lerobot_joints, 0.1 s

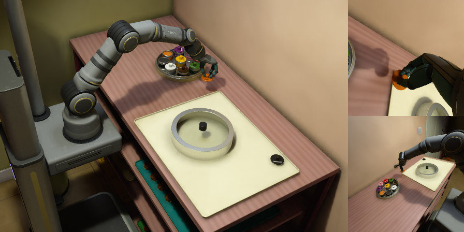R joints 2 36 12 82 -45 39 63, 626 22 101, 0 -1 -100, 89 -45 0, 9, tips 12 28 105, 18 47 106, 4 50 105. Torso joints 525. Base. Camera -244 -1098 1141, 40 62 -67, 86 -50 5
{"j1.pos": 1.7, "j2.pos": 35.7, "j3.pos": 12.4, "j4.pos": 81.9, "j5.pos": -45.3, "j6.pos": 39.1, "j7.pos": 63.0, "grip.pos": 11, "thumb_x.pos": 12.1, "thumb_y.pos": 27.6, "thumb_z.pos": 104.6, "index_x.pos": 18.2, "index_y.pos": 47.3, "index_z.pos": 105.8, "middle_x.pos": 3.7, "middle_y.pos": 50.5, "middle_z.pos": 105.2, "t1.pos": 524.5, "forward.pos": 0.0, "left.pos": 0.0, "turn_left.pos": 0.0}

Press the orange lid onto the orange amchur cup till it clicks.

{"j1.pos": -4.0, "j2.pos": 36.7, "j3.pos": 14.5, "j4.pos": 80.8, "j5.pos": -47.7, "j6.pos": 42.5, "j7.pos": 68.4, "grip.pos": 0, "thumb_x.pos": 13.2, "thumb_y.pos": 36.0, "thumb_z.pos": 102.4, "index_x.pos": 17.5, "index_y.pos": 41.7, "index_z.pos": 103.9, "middle_x.pos": 3.4, "middle_y.pos": 47.0, "middle_z.pos": 103.4, "t1.pos": 525.0, "forward.pos": 0.0, "left.pos": -0.1, "turn_left.pos": 0.0}
